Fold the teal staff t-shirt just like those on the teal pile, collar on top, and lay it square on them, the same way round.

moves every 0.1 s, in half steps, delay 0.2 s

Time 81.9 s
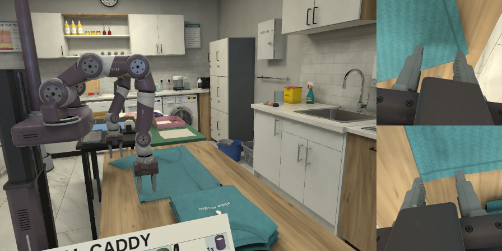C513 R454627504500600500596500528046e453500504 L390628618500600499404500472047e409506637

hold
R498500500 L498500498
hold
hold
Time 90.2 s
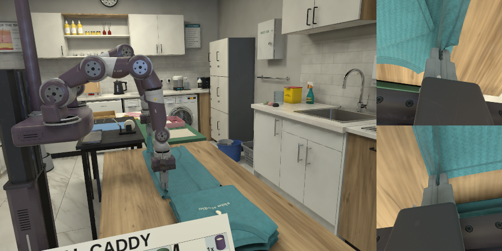C513 R472625509500600500596500528003e454500507 L439602633501600500404501473004e415481619

hold
hold
hold
hold
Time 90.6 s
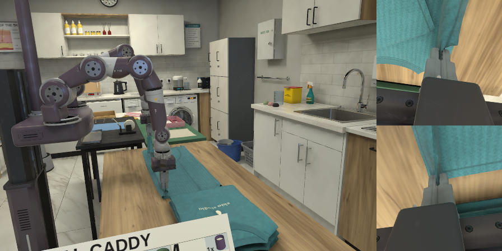C513 R472625509500600500596500528003e454500507 L439603633501600500404501473004e415481619

hold
hold
hold
hold
hold
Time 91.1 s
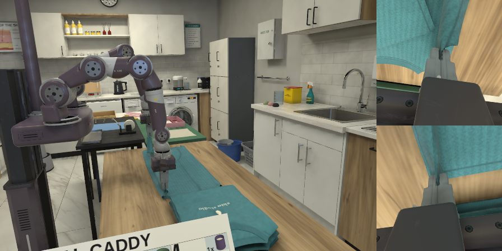C513 R472625509500600500596500528003e454500507 L439603633501600500404501473004e415481619

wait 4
R504496503 L525500507
R509496504 L550504514500498502500
R515500505 L560512516
R517502505 L560518516500500498500
R513504505 L554522514
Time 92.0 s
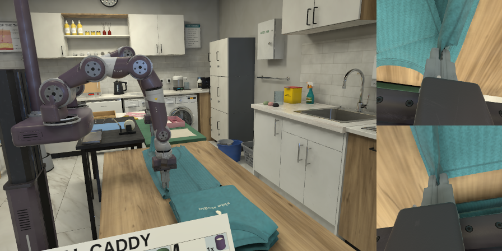C513 R473624510500600500596500528003e454500507 L446604635499600500404499472004e417484619

R511504504 L548524513
R509506504 L544528513
R510506502 L541530510
R510506502 L537534509
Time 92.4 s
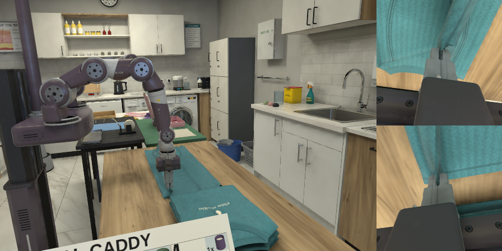C513 R477626511500600500596500528003e455502508 L458609639500600500404500472004e422494620

R508506501 L531534508
R506508501 L525532507
R504506501 L521532506
R504506501 L517532505
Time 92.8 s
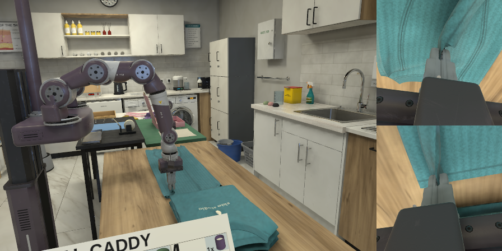C513 R479627512500600500596500528003e456504508 L466617641500600500404500472004e425505620

R502506500 L512530502
R500506500 L510528502
R500506500 L506526501
R500506500 L504524501
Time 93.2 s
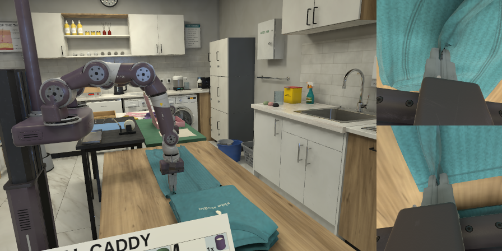C513 R480629512500600500596500528003e456507508 L470624642500600500404500472004e427516620

R500504500 L502522500
R498504500 L500520500
L498516500
L498508500
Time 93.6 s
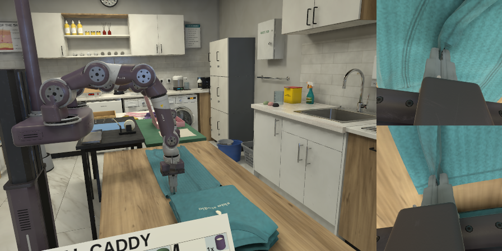C513 R481631512500600500596500528003e456508508 L471630642500600500404500472004e427523620

hold
R498500500
hold
hold
